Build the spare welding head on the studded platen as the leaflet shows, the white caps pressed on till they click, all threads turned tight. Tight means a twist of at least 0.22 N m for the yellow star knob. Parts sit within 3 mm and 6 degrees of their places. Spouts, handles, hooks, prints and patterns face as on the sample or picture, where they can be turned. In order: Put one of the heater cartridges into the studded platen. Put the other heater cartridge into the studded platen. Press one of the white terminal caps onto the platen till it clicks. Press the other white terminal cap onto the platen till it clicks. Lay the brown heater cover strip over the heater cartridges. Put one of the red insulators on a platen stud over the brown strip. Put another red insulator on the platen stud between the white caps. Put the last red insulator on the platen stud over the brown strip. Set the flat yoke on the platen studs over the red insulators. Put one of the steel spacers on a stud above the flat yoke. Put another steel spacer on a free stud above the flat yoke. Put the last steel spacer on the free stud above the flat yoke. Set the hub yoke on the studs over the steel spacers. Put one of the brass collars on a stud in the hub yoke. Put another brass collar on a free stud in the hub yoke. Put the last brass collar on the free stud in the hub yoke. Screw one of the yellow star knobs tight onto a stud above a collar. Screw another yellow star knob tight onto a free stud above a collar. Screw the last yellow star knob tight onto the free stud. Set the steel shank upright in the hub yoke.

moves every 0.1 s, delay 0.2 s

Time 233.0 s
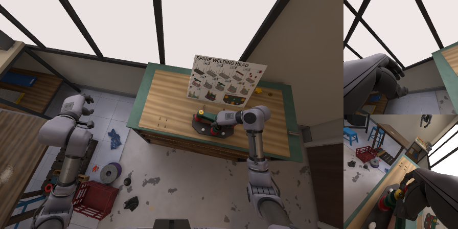C568 R566676303501600500402501519011t516527608i522563610m505545563r488543555l472539551e587645223 L404635314493594534519534408027t515474625i522432626m505433625r489460566l473462559e396638205 E500569

R500502500
hold
hold
Rt500503499i500497498
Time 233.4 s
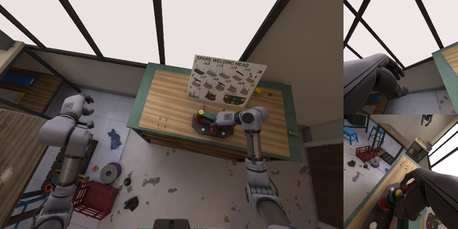C568 R566678303501600500402501519011t516527608i522563610m505545563r488543555l472539551e587645223 L404635314493594534519534408027t515474625i522432626m505433625r489460566l473462559e396638205 E500569

R500500500500501500500t500500501i500499500
Rt500499500i500501500
R500499500500500500500
R500494500t500499500i500501500
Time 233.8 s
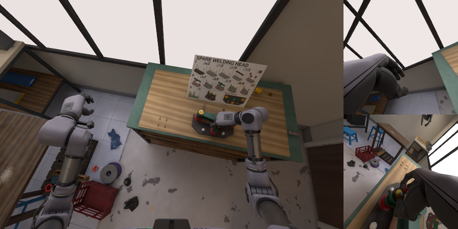C568 R566678303501600500402501520013t515526609i522564610m505545563r488543555l472539551e587645223 L404635314493594534519534408027t515474625i522432626m505433625r489460566l473462559e396638205 E500569

R502486500t500499500i500501500
R512476502500502500500t500495500i500505500m500500501r500500501
R525471504500506500500t500499500i500502500m500499505r500498505l500499504
R536475506500512500500t500497500i500505500m500500506r500497506l500498506
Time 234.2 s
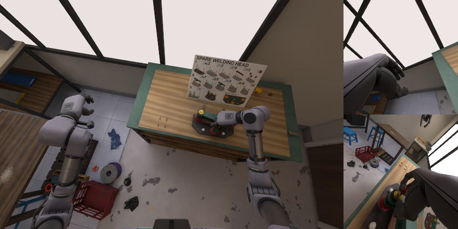C568 R567673303501600500402501520016t515524609i523566610m505545563r488543556l472539551e591643223 L404635314493594534519534408027t515474625i522432626m505433625r489460566l473462559e396638205 E500569

R541482506500517500500t500497500i500505500m500500506r500497507l500499507
R543488506500520500500t500497500m500500506r500499506
R542491506500520500500m500499505l500500503
R542495506500520500500
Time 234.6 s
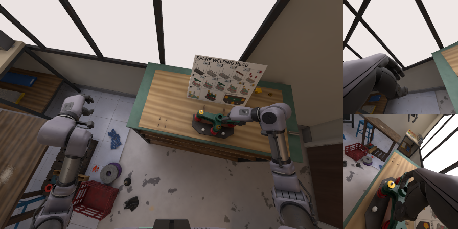C568 R583664305501600500408501540022t515520609i523572610m505544570r489540563l473538558e610631220 L404635314493594534519534408027t515474625i522432626m505433625r489460566l473462559e396638205 E500569

R541497506501520500500
R541500506501520500500m500500501r500500501
R542502506500521500500
R542506506500521500500
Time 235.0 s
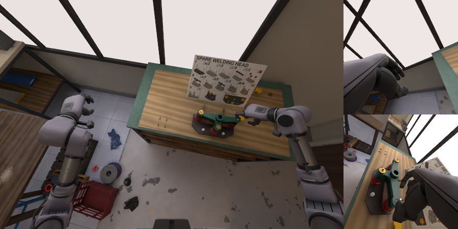C568 R600663308501600499424501565023t515520609i523573610m505543574r489540566l473538559e624618214 L404635314493594534519534408027t515474625i522432626m505433625r489460566l473462559e396638205 E500569

R540509506501520500500
R538514505501520500500
R537519505501520499500
R534525505500521499500
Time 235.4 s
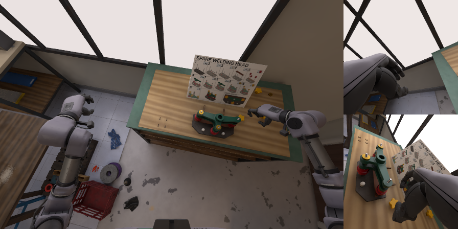C568 R617666311500600499445500584023t515520609i523573610m505543574r489540566l473538559e629611211 L404635314493594534519534408027t515474625i522432626m505433625r489460566l473462559e396638205 E500569

R529530504500521499500
R522535504501520500500
R518541503501519500500
R511542502500514499500
